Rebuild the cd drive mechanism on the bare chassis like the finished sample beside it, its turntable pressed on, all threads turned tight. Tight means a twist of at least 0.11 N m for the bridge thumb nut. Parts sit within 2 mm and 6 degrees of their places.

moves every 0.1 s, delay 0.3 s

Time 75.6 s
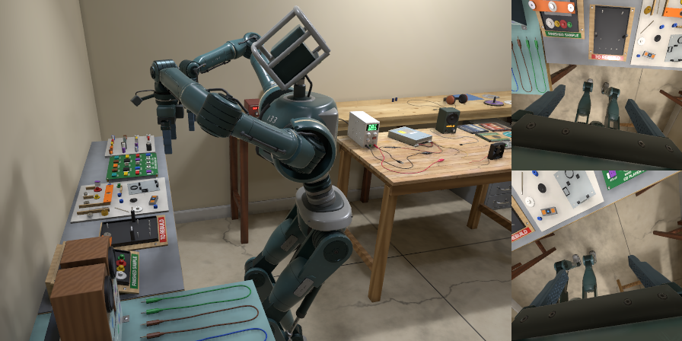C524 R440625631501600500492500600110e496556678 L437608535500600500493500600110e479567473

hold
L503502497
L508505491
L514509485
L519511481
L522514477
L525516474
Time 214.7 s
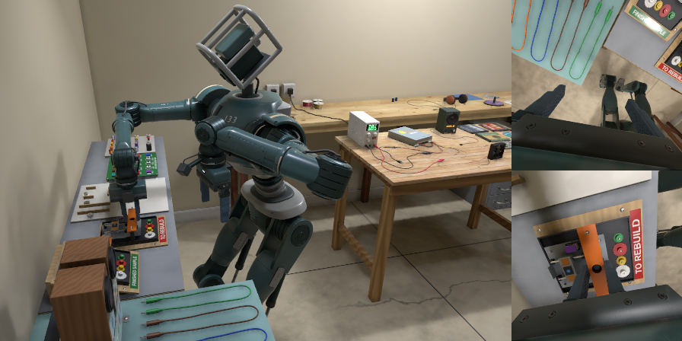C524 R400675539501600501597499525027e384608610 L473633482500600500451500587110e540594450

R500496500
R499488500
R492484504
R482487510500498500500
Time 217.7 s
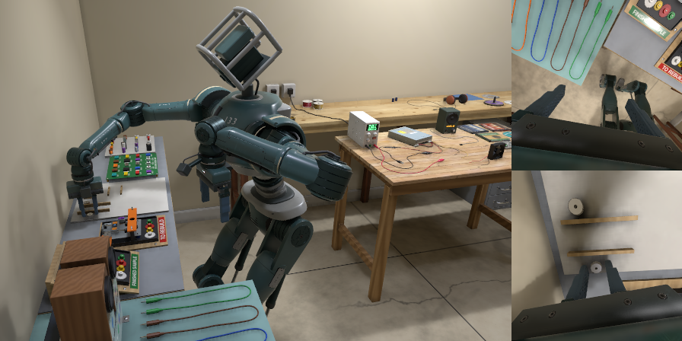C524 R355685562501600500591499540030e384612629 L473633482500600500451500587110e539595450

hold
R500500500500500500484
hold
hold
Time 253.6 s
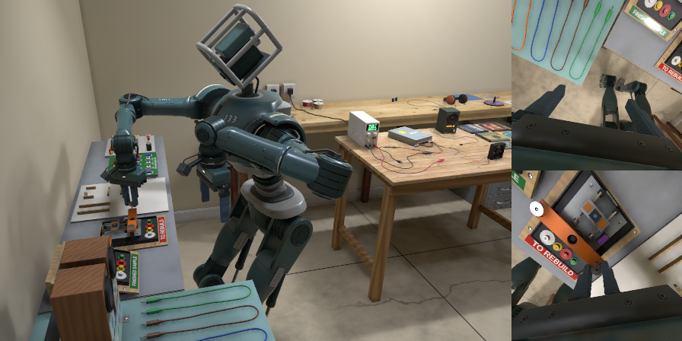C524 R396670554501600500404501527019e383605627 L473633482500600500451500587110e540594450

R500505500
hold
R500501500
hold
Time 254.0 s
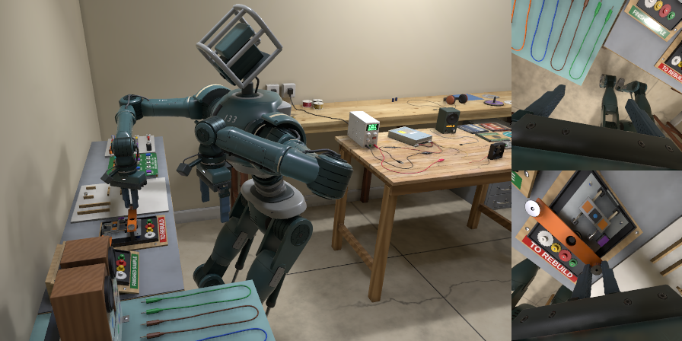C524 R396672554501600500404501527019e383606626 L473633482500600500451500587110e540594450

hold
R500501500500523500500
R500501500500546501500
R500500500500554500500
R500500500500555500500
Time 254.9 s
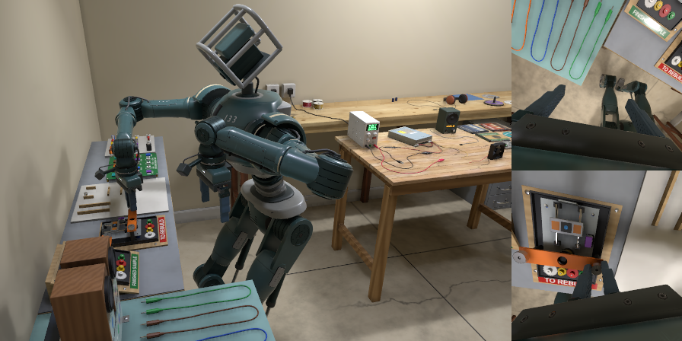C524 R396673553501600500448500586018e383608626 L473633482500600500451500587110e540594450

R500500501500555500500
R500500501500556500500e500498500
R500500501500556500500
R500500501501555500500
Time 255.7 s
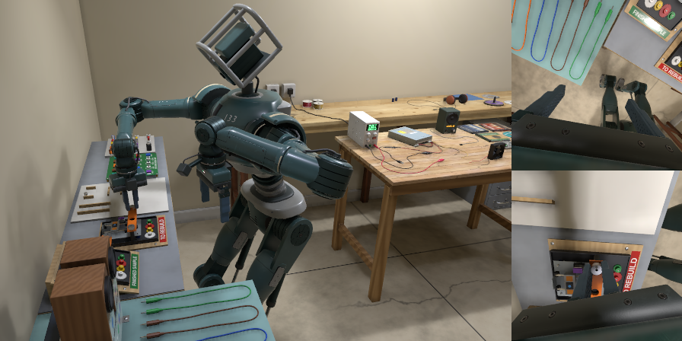C524 R396673553501600500590499543018e383608627 L473633482500600500451500587110e540594450

R500500501501555500500e500499498
R500500501501556500500
R500500501500556500500
R500500501500555500500
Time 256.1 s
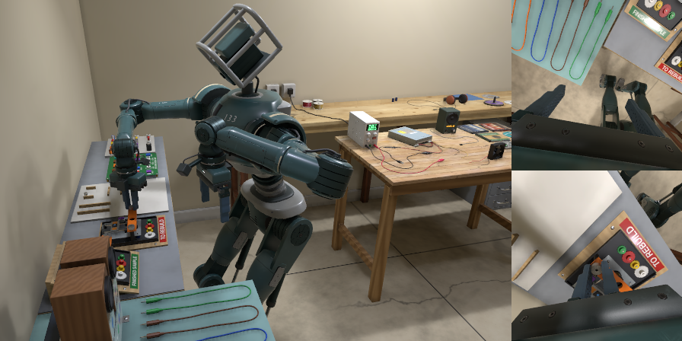C524 R396673553501600500592499462018e384610627 L473633482500600500451500587110e540594450

R500500501501555500500
R500500501501556500500
R500500501501556500500
R500500500500555500500e500500500
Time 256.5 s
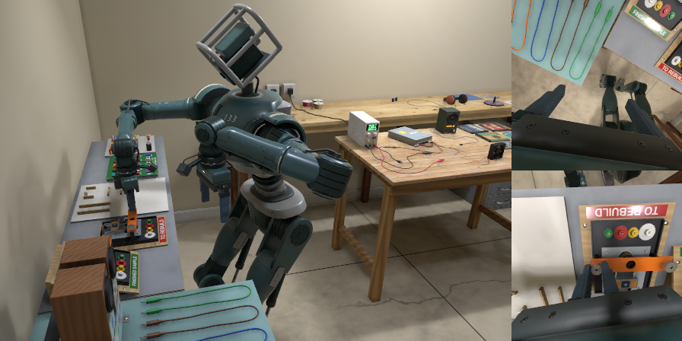C524 R396673553501600500534499406018e384611627 L473633482500600500451500587110e540594450

R500500500500555500500
R500500500500552500500
R500500500501533500500
R500500500500512500510
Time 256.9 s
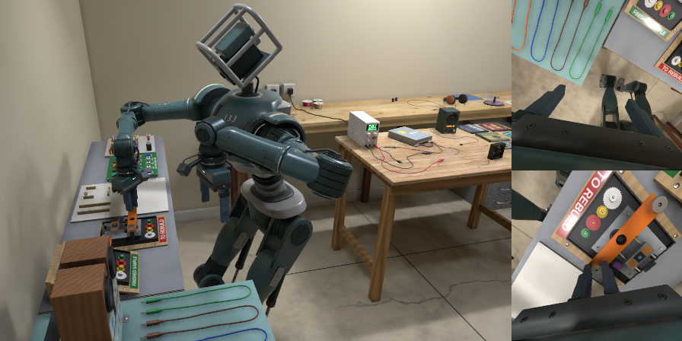C524 R396673553501600500453500412018e384612627 L473633482500600500451500587110e540594450

R500500500500502500507
hold
hold
R500500500500496500500
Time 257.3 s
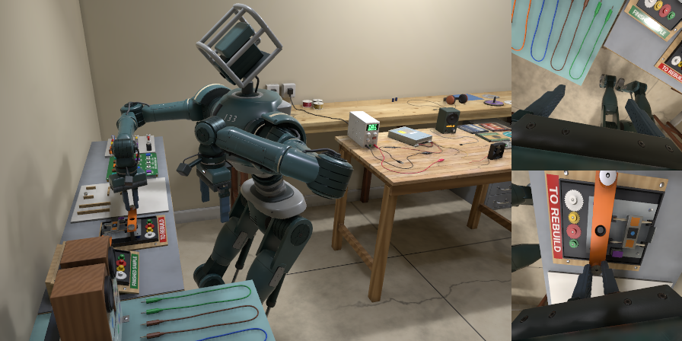C524 R396673553501600500416501446021e384613627 L473633482500600500451500587110e540594450

R500500500500476500500
R500500500500456500500
R500499500500447500500
R500500500500445500500
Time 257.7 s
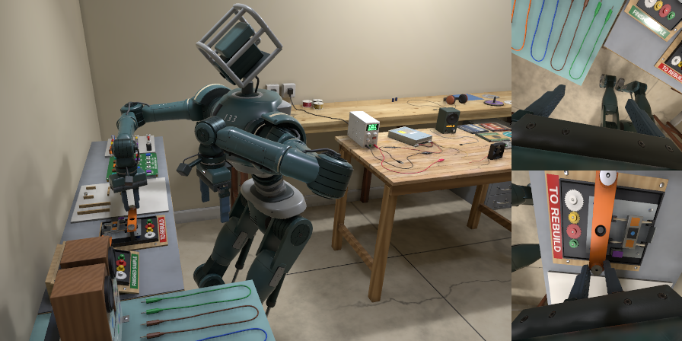C524 R396673554501600500417501444025e384613627 L473633482500600500451500587110e540594450

R500500500500444500500e499493501
R500500500500444500500
R500499500500445500500
R501500500500445500500
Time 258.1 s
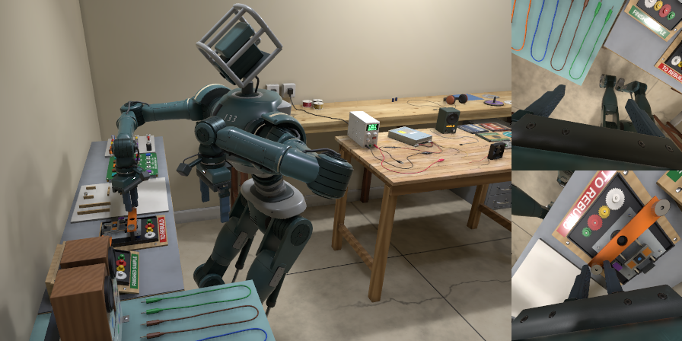C524 R396673553501600500476500403025e384612627 L473633482500600500451500587110e540594450

R500500500500445500500
R500500500500444500500
R500500500500444500500
R500500500500445500500
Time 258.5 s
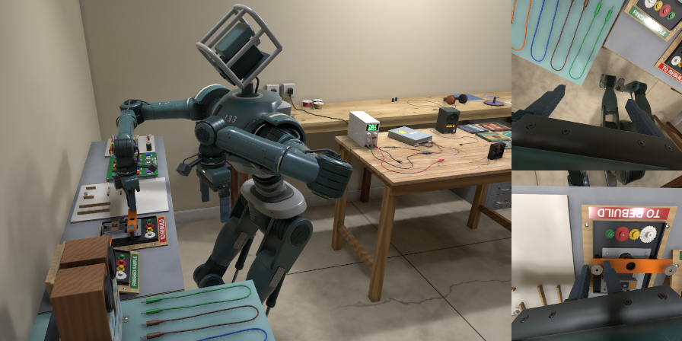C524 R396673554501600500556500417025e384610627 L473633482500600500451500587110e540594450

R500500500500445500500e500496499
R500500500500445499500
R499500500500445499500
R500500500500445500500
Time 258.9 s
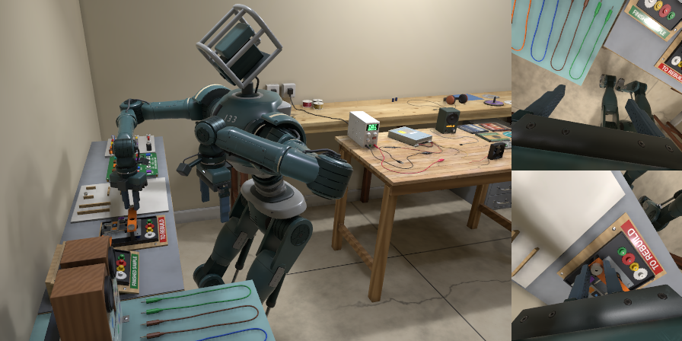C524 R396673554500600500599500486025e384610627 L473633482500600500451500587110e540594450

R500499500500444500500
R500500500500444500500
R500500500500445500500e500496499
R500500500500445500500
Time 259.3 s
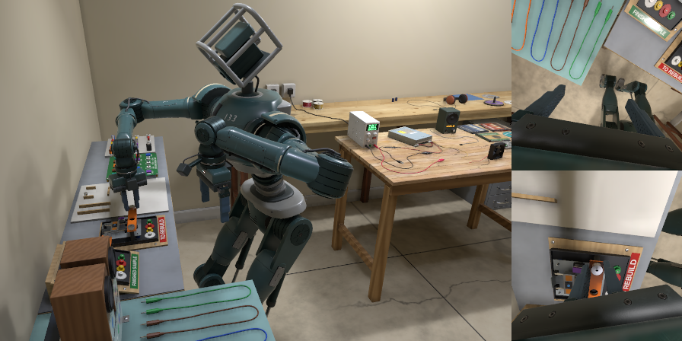C524 R396673554501600500577499564025e384609627 L473633482500600500451500587110e540594450

R500500500500445500500
R500500501500445500500
R500500500500444500500
R500500500500444500500
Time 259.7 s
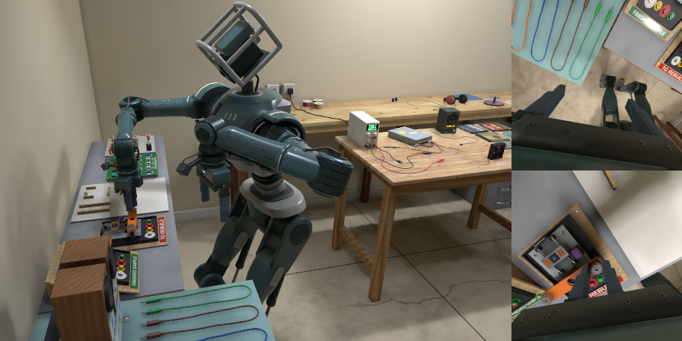C524 R396673553501600500504500600025e383607627 L473633482500600500451500587110e540593450

R500500500500445500500
R500500500500449500500
R500500500500468500500
R500499500500488500500
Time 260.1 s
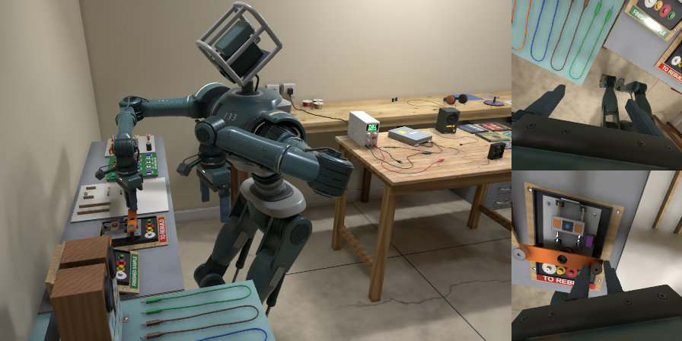C524 R396673554501600500429500570025e383607627 L473633482500600500451500587110e540593450

hold
hold
R500500500500501500490
hold
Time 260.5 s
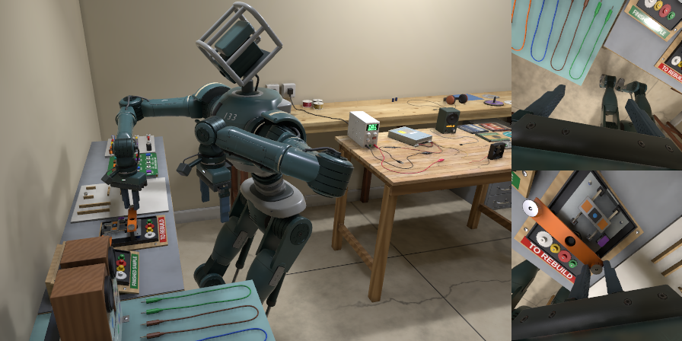C524 R396673554501600500404501528025e383607627 L473633482500600500451500587110e540593450

hold
hold
R500500500500500500496
hold
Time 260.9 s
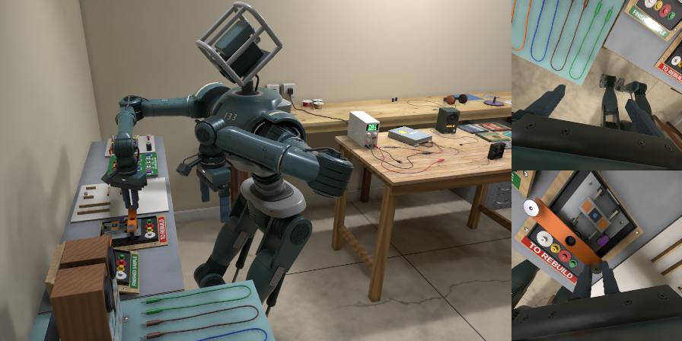C524 R396673554501600500404501528018e383607627 L473633482500600500451500587110e540593450

hold
R500500500500523500500
R500500500500546500500
R500500500500554500500
R499500500500555500500
R499500500500556500500
R499500500500556500500e500501500
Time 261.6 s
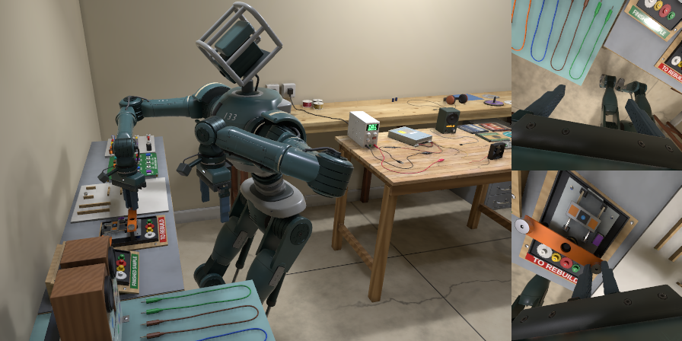C524 R396673554501600500419501558018e383607627 L473633482500600500451500587110e540593450

R499500500500555500500
R499500500500555500500
R499500501500556500500
R499500501500556500500e500500501
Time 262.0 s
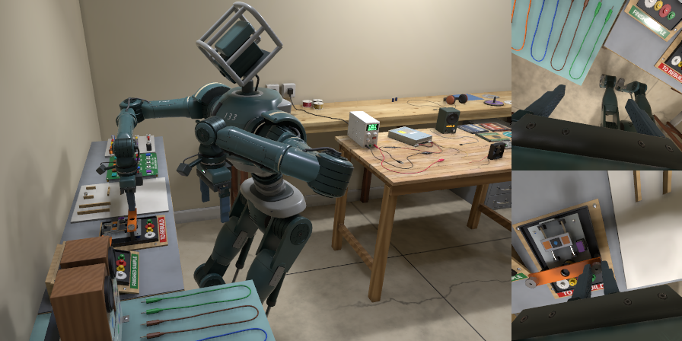C524 R396673553501600500488500599018e384609627 L473633482500600500451500587110e540593450

R499500501501556500500
R499500501501555500500
R500500501500555500500
R500500501500556500500
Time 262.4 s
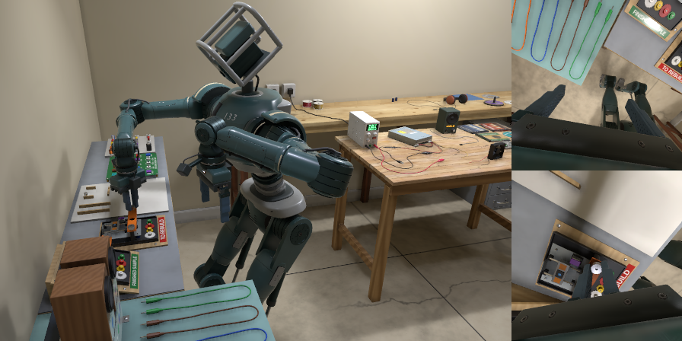C524 R396673553501600500566500575018e384610627 L473633482500600500451500587110e540593450

R500500501501556500500
R500500501501555500500
R500500501501555500500e500500500
R500500501501555500500
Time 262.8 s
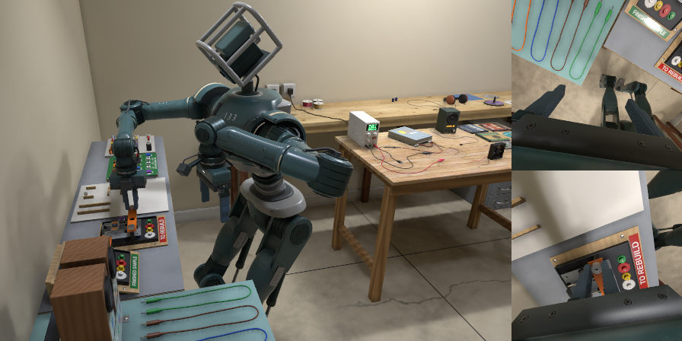C524 R396673553501600500600499502018e384611627 L473633482500600500451500587110e540593450

R501500501501556500500
R501500501500556500500
R501500501500555500500
R501500501500555500500
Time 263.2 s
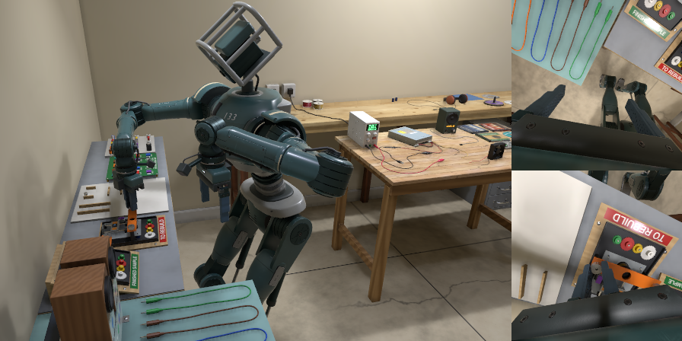C524 R396673553501600500569499427018e384612627 L473633482500600500451500587110e540593450

R501500501501555500500e500502499
R501500500501555500500
R501500500500555500500
R501500500500552500500
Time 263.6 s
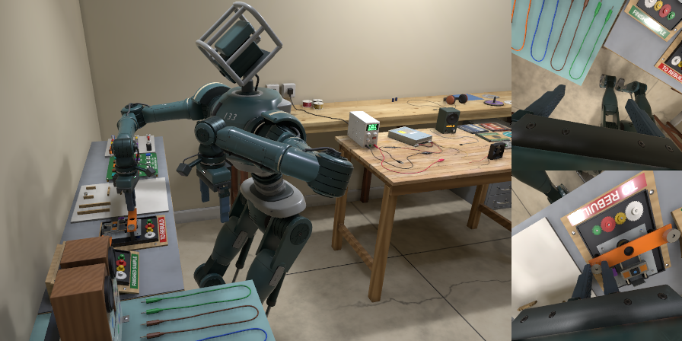C524 R396673553501600500492500400018e384615628 L473633482500600500451500587110e540593450

R501500500500533500500
R501500500500512500510
R501500500500502500507
hold
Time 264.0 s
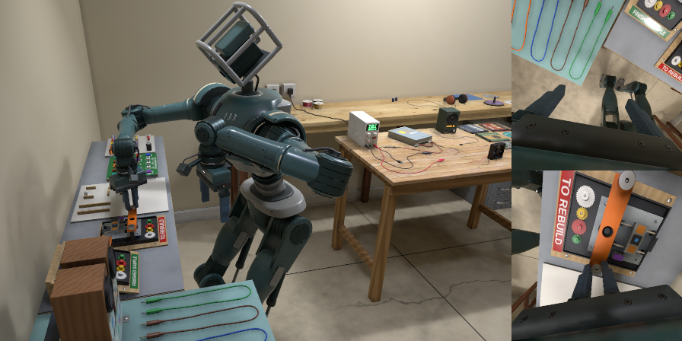C524 R396673554500600500422501437018e385616628 L473633482500600500451500587110e540593450

hold
R499500500500496500500
R499500500500476500500
R500500500500456499500
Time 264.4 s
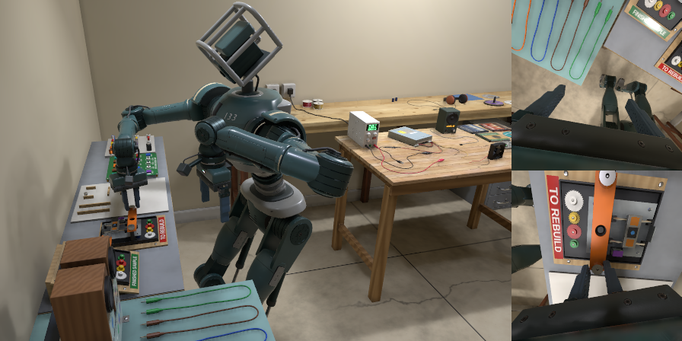C524 R396673554500600500416501446025e385617627 L473633482500600500451500587110e540593450

R500500500500447499500e499493499
R500500500500445500500
R500500500499444500500
R500500500499444500500
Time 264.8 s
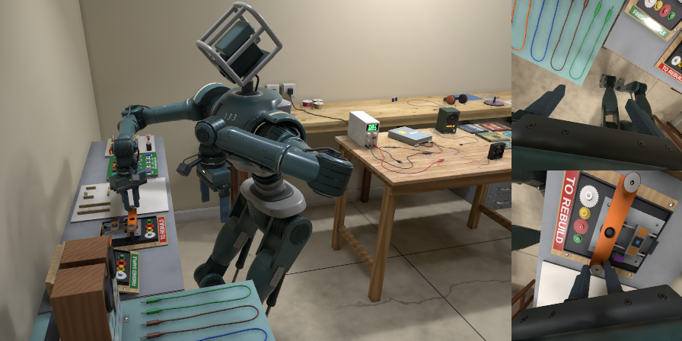C524 R396673554501600501439501421025e384616627 L473633482500600500451500587110e540593450

R500499500500445500500
R500499500500445500500
R500500500500444500500
R500501500500444500500e499493500
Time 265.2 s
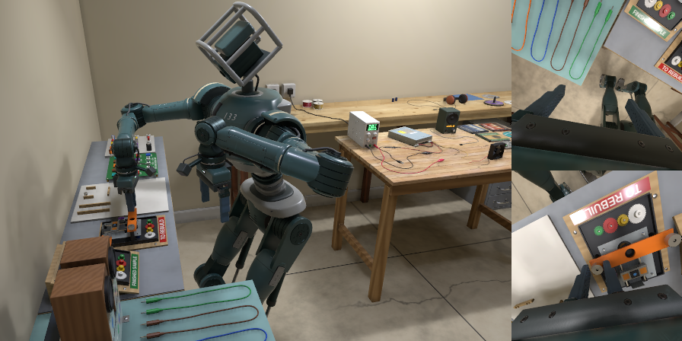C524 R396673554501600500518500402025e384614628 L473633482500600500451500587110e540593450

R500500500500445500500
R500499500500445500500
R500500500500444500500
R500500500500444500500
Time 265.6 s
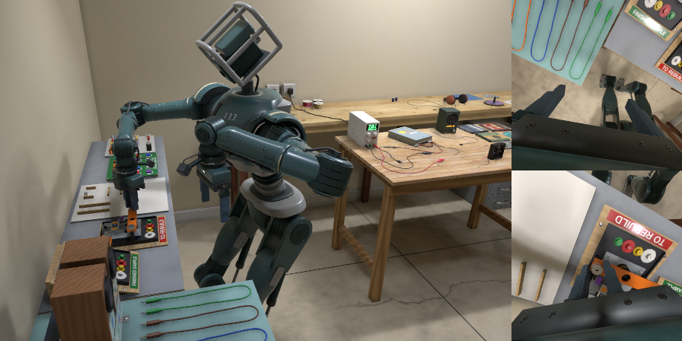C524 R396673554501600500585499447025e384612627 L473633482500600500451500587110e540593450

R500500500500445499500
R500500500500445499500
R500500500500445500500
R500500500500444500500
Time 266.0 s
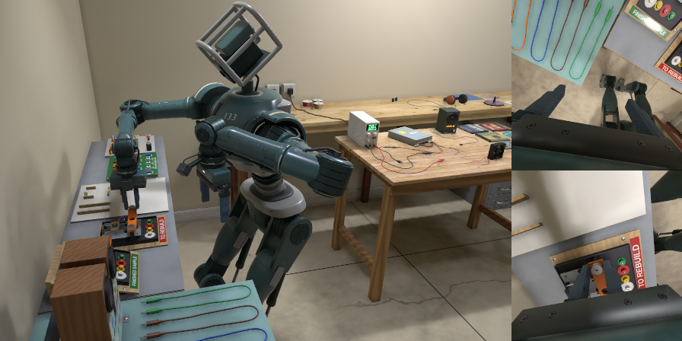C524 R396673554500600500596500528025e384611627 L473633482500600500451500587110e540593450

R500500500500444500500e500495498
R499500500500445500500
R500500500500445500500
R500501500500445499500
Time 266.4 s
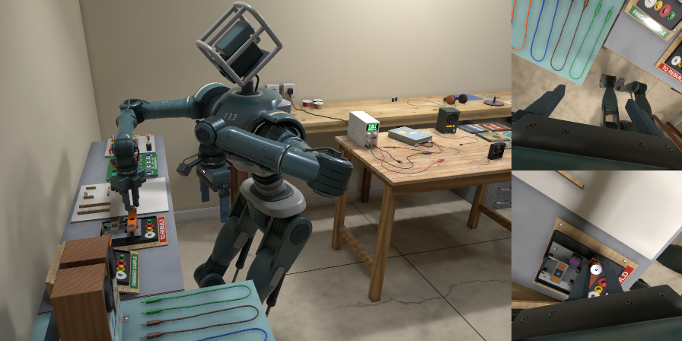C524 R396673554501600501544499590025e384610627 L473633482500600500451500587110e540593450

R500500500500444499500
R500500500500444500500
R500500500500445500500
R500499500500449500500
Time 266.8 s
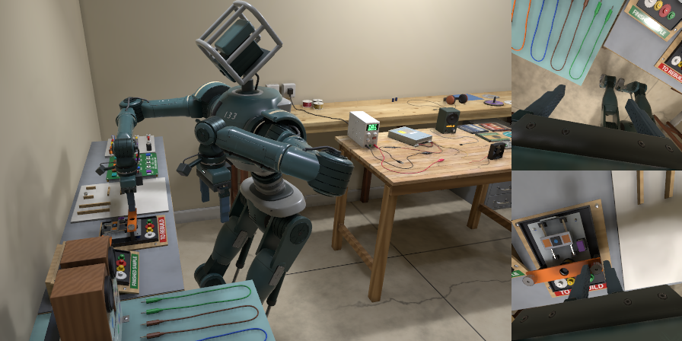C524 R396673554501600501463500593025e384608627 L473633482500600500451500587110e540592450

R500499500500468500500
R500500500500488500500
hold
hold
